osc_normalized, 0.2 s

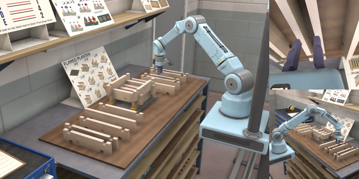R 615 -249 106, 0 0 -100, 0 100 0, 27. Base. Camera -176 1524 795, 45 -81 -39, -88 -48 0

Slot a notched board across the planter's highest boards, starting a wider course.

[0.004, -0.103, -0.070, 0.000, 0.000, 0.000, 0.24, 0.000, 0.000, 0.000]
